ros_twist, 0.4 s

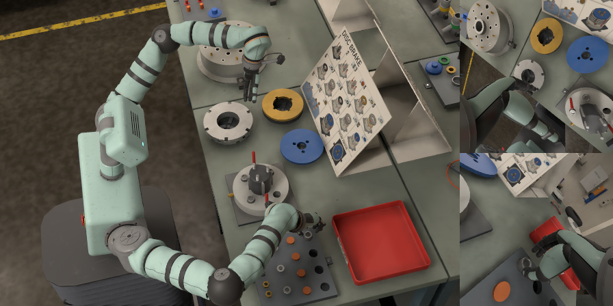R 596 -210 938, 0 0 -100, 98 18 1, 33, tips 13 17 104, 17 63 105, 3 62 105. L 522 169 1148, -26 -68 -69, 4 -72 69, 81, tips 13 11 103, 18 -89 104, 3 -90 105. Base. Camera 281 -1041 2545, 8 59 -80, 97 -22 -7

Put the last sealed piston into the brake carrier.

right_twist: {linear: {x: -0.003, y: -0.001, z: -0.043}, angular: {x: 0.00, y: 0.00, z: 0.00}}
right_gripper: {position: 0.026}
right_thumb: {thumb_x: 0.000, thumb_y: 0.016, thumb_z: 0.000}
right_index: {index_x: 0.000, index_y: -0.012, index_z: -0.001}
right_middle: {middle_x: 0.000, middle_y: -0.007, middle_z: 0.000}
left_twist: {linear: {x: 0.000, y: 0.000, z: 0.000}, angular: {x: 0.00, y: 0.00, z: 0.00}}
left_gripper: {position: 0.081}
left_thumb: {thumb_x: 0.000, thumb_y: 0.000, thumb_z: 0.000}
left_index: {index_x: 0.000, index_y: 0.000, index_z: 0.000}
left_middle: {middle_x: 0.000, middle_y: 0.000, middle_z: 0.000}
cmd_vel: {linear: {x: 0.000, y: 0.000}, angular: {z: 0.000}}
